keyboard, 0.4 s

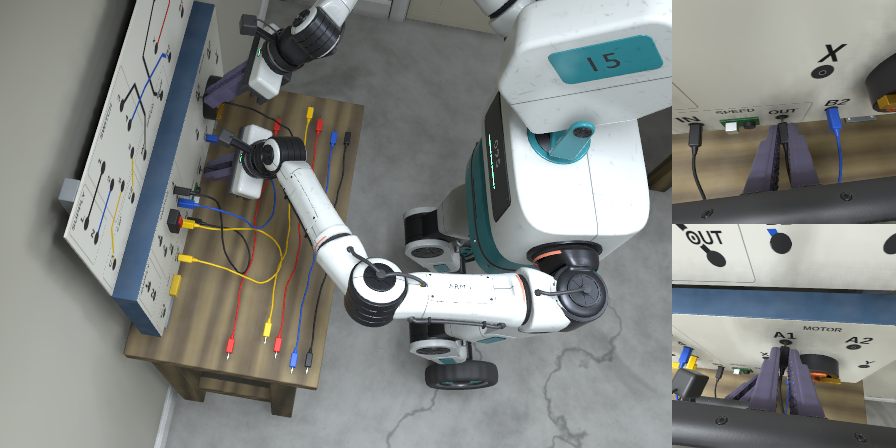R -129 1191 683, -66 75 -3, 15 17 97, 12. L -141 1369 616, -54 81 23, 16 -17 97, 12. Camera 1464, 7 93 35, 100 -7 0

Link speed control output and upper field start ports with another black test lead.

R> a20 w4 j1 x12 L> a20 f1 w3 q1 j1 x12
